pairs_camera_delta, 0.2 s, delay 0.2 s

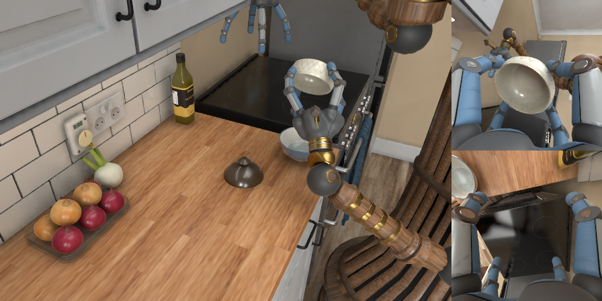R 100 -378 1241, -2 84 54, -10 -54 83, 195, tips 0 -110 179, 109 0 179, 0 109 179, -109 0 179. L 242 -194 1010, 0 -95 32, 46 -29 -84, 114, tips 0 63 179, 72 1 179, 0 -71 179, -62 0 179. Camera 1588, 0 -82 -57

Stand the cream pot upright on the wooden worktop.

R: position x=+0 y=+0 z=+0 rotation rx=+0.0 ry=+0.0 rz=+0.1 | L: position x=+2 y=+8 z=+8 rotation rx=-2.5 ry=-0.8 rz=+1.2 grip=-15 thumb thumb_x=-1 thumb_y=-8 thumb_z=-1 index index_x=-25 index_y=-4 index_z=-4 middle middle_x=+4 middle_y=+24 middle_z=-4 ring ring_x=+23 ring_y=-3 ring_z=-5
